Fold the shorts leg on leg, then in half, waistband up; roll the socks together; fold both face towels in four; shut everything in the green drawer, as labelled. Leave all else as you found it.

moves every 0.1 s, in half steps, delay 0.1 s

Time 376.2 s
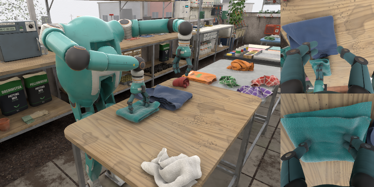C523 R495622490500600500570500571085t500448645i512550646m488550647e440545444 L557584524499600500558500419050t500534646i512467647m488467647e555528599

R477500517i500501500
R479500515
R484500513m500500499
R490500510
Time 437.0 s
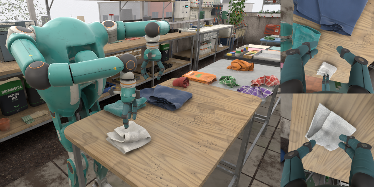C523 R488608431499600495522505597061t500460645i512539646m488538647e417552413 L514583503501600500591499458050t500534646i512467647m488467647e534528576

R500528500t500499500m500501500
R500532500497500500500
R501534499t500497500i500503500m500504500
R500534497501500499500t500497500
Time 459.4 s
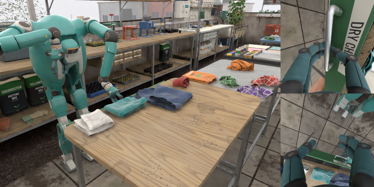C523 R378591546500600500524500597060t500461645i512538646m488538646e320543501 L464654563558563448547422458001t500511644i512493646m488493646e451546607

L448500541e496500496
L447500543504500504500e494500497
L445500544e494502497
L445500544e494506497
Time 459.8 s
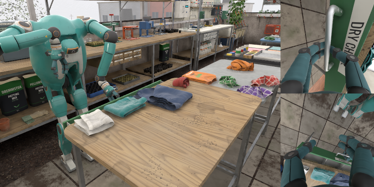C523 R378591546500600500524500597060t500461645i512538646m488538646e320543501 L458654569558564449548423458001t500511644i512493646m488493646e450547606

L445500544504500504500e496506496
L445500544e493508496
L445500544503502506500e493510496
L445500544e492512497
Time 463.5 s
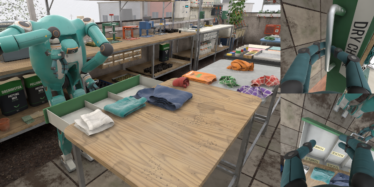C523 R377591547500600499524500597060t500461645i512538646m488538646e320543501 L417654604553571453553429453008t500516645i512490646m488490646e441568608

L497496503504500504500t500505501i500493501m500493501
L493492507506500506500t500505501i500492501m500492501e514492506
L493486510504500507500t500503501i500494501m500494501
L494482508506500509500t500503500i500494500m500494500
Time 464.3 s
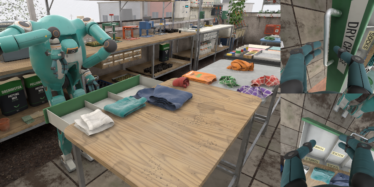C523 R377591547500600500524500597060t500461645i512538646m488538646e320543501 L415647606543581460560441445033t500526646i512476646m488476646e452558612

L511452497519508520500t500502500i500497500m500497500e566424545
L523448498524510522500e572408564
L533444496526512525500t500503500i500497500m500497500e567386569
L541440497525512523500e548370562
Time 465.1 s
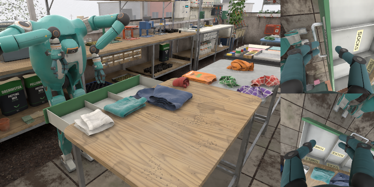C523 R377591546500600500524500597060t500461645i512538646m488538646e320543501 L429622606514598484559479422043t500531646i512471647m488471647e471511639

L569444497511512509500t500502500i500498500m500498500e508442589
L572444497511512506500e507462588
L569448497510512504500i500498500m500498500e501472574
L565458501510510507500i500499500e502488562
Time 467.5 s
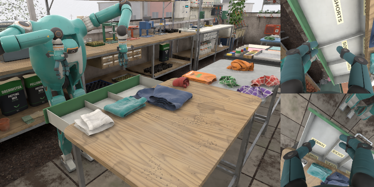C523 R384592538501600491506509599065t500458645i512540646m488540646e323542501 L469594604500600500543500410049t500534646i512467647m488468647e472498669

R530508460489478500500t500497500i500503500m500503500
R535508455487476498500
R539510451487476498500t500497500i500503500m500503500
R542512448486474500500
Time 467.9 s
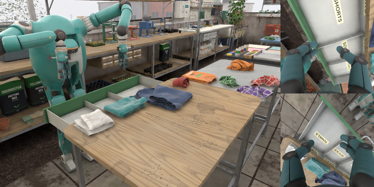C523 R392594528504598482489518598070t500456645i512543646m488543646e326542501 L468594604500600500543500410049t500534646i512467647m488468647e472498669

R545514446484470498500t500497500i500504500m500503500
R546518441483470497500
R548518437485470495500t500497500i500504500m500504500
R548522437485470493500
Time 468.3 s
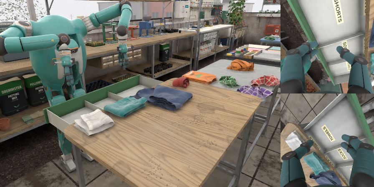C523 R402598514510596473468529590076t500453645i512546646m488546646e328542502 L469594604500600500543500410049t500534646i512467647m488468647e472498669

R549526439486472491500t500497500i500503500m500503500
R548530440487472490500m500502500
R548532440487474490500t500497500i500503500m500503500
R543534444489476491500
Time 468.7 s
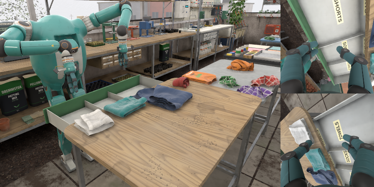C523 R413604501523592467452540578082t500450645i512549646m488549646e328545502 L468594604500600500543500410049t500534646i512467647m488468647e472498669

R541532447489476491500t500498500i500502500m500503500
R538530453490480493500
R533528457490482493500t500498500i500502500
R530526462492484494500m500501500
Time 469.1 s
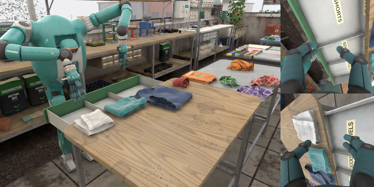C523 R422610490533588465443548566086t500448645i512551646m488551647e330548503 L469594604500600500543500410049t500534646i512467647m488468647e472498669

R526522467493486496500m500501500
R523520472494488494500
R520518475496490496500t500499500i500501500m500501500
R517516478494492497500m500501500
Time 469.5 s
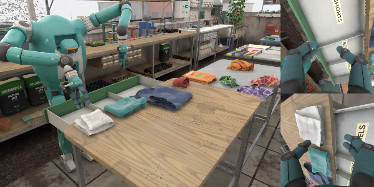C523 R427615483539585465438552559088t500447645i512552646m488552647e332551504 L469594604500600500543500410049t500534646i512467647m488468647e472498669

R516512482496494499500
R509508489499496499500
hold
hold
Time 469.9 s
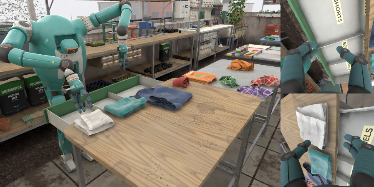C523 R429617480541584464437554556089t500446645i512552646m488552647e333552504 L469594604500600500543500410049t500534646i512467647m488468647e472498669

hold
R503504497t500499500i500501500m500501500
R506508492t500497500i500503500m500503500
R510512487
R512516486t500497500i500503500m500503500
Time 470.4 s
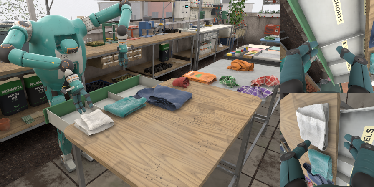C523 R430618479541584464437554556092t500445645i512554646m488554647e335553505 L469594604500600500543500410049t500534646i512467647m488468647e472498669

R512520486t500497500i500503500m500503500
R510526487i500503500m500503500
R509532492t500498500
R503532494t500498500i500502500m500502500
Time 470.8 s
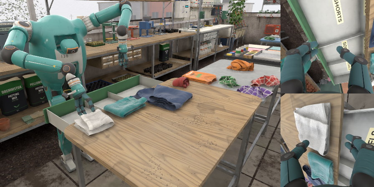C523 R433623476541584464437554556098t500442645i512557646m488557647e338555507 L469594604500600500543500410049t500534646i512467647m488468647e472498669

R501530499
R501526499
R501520499
R500514500i500501500m500501500
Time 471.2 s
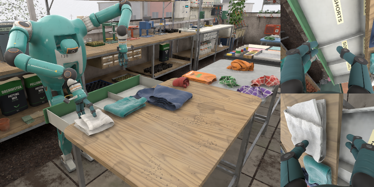C523 R433629476541584464437554556101t500440645i512558646m488558647e339558508 L468594604500600500543500410049t500534646i512467647m488468647e472498669

R496508504
R491504506
R489502508499500499500
R487500512t500499500i500501500
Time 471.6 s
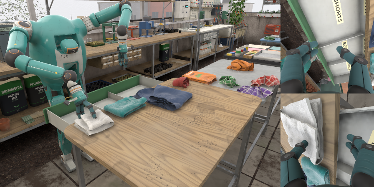C523 R432631476541584464437554556102t500440645i512559647m488559647e338559508 L469594604500600500543500410049t500534646i512467647m488468647e472498669

R483500517
R478502518499500499500m500501500
R474502522
R474502522499500499500
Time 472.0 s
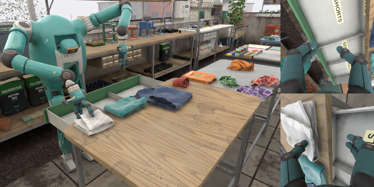C523 R428631480542583463438556555104t500439645i512559647m488559647e332559507 L469594604500600500543500410049t500534646i512467647m488468647e472498669

R477502522
R477502519i500501500m500501500
R480500517499500499500
R483502514
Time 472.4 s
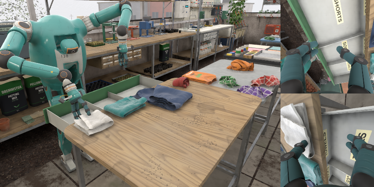C523 R423631485543582463438557554104t500439645i512560647m488560647e327560506 L469594604500600500543500410049t500534646i512467647m488468647e472498669

R488502511
R493500507
hold
R499500501
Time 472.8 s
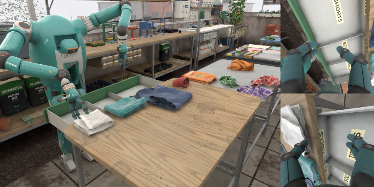C523 R420631487543582462438557554104t500439645i512560647m488560647e325560505 L469594604500600500543500410049t500534646i512467647m488468647e472498669

hold
hold
R501494499
R503488497
R504482496
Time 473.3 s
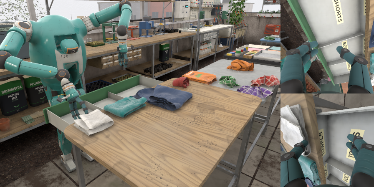C523 R420630487543582462438557554104t500439645i512560647m488560647e325559505 L469594604500600500543500410049t500534646i512467647m488468647e472498669

R506480494
R511482492
R516488488
R526492481501500501500
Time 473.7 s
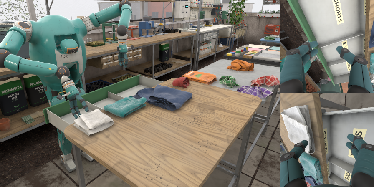C523 R422627485543582462438557554104t500439645i512560647m488560647e327557505 L468594604500600500543500410049t500534646i512467647m488468647e472498669

R530496474503500503500
R530498474503500503500
R527500476503500503500t500499500i500501500m500501500
R519508485
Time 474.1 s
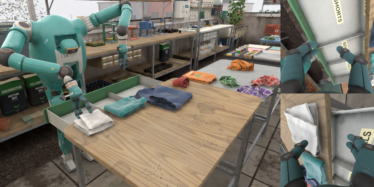C523 R428626480541584464437555555105t500439645i512560647m488560647e334557506 L469594604500600500543500410049t500534646i512467647m488468647e472498669

R509516492t500499500
R503522497i500501500m500501500
R501524496
R501522499
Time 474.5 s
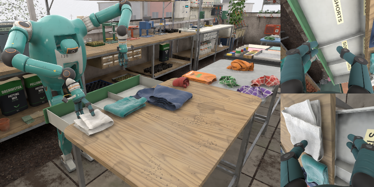C523 R430629478541584464437554556107t500438645i512561647m488561647e336559507 L468594604500600500543500410049t500534646i512467647m488468647e472498669

R500516500t500499500i500501500
R497510503
R494504506
R490502507
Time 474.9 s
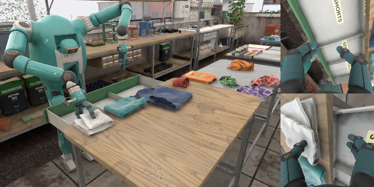C523 R430632479541584464437555556109t500436645i512562647m488562647e336560508 L468594604500600500543500410049t500534646i512467647m488468647e472498669

R487502510499500499500t500501501m500501500
R486502514
R483502517i500501500
R480502517500500500500
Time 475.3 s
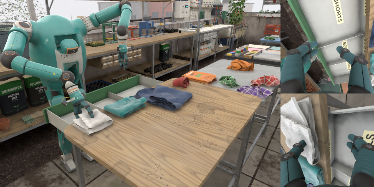C523 R427633481542583463438556555111t500434645i512562647m488562647e332560507 L468594604500600500543500410049t500534646i512467647m488468647e472498669

R478502518499500499500m500501500
R480502517t500503501
R481502515499500499500
R484502515t500504501
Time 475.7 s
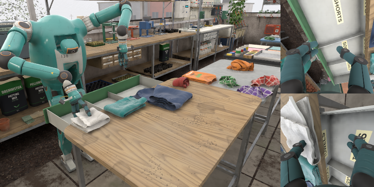C523 R423633485543582463438557555112t500434645i512563647m488563647e327561506 L468594604500600500543500410049t500534646i512467647m488468647e472498669

R487502512
R490502507
R491502506500500500500t500504501
R496502504
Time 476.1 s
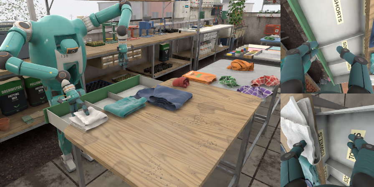C523 R420633487543582462439557554111t500435646i512563647m488563647e325561506 L469594604500600500543500410049t500534646i512467647m488468647e472498669

hold
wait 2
R501500499t500502500
R503498497t500507501i500495501m500496501
R504496496t500503500i500497500m500498500
